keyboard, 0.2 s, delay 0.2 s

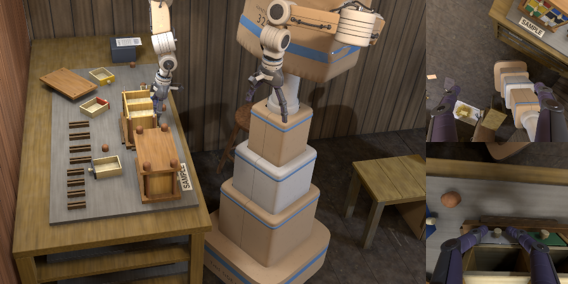R -173 1156 1663, -21 98 -7, 25 -1 -97, 30, tips 0 -24 146, 0 23 147. L 203 883 1329, 0 100 0, -69 0 73, 126, tips 0 75 146, 0 -74 147. Base. Camera 1205, 3 61 79, 100 -4 0

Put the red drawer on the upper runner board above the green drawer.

R> d16 r7 w4 q1
